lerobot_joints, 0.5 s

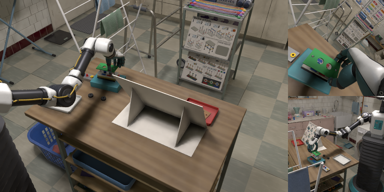R joints 48 30 64 23 -75 2, 617 -499 124, 0 4 -100, 96 -27 -1, 53, tips 15 14 124, 21 82 125, 4 82 125, -13 76 121, -28 77 109. Torso joints 360. Base. Camera -612 -786 993, 76 7 -65, 9 -100 -1
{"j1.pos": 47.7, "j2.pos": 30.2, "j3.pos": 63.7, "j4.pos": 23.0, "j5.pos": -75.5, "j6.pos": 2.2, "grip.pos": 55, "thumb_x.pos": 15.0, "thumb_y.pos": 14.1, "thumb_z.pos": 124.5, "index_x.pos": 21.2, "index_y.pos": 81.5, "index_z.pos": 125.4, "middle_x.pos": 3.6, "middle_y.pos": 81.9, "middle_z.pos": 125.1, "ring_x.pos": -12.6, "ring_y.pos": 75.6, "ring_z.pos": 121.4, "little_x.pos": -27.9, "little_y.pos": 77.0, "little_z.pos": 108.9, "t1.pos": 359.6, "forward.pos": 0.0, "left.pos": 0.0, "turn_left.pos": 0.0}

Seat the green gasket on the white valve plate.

{"j1.pos": 46.7, "j2.pos": 30.0, "j3.pos": 62.8, "j4.pos": 23.1, "j5.pos": -73.7, "j6.pos": 2.0, "grip.pos": 39, "thumb_x.pos": 16.1, "thumb_y.pos": 35.1, "thumb_z.pos": 120.6, "index_x.pos": 20.8, "index_y.pos": 67.0, "index_z.pos": 123.7, "middle_x.pos": 3.8, "middle_y.pos": 72.8, "middle_z.pos": 123.5, "ring_x.pos": -12.6, "ring_y.pos": 75.4, "ring_z.pos": 121.3, "little_x.pos": -27.9, "little_y.pos": 77.0, "little_z.pos": 108.9, "t1.pos": 359.6, "forward.pos": 0.0, "left.pos": 0.0, "turn_left.pos": 0.0}
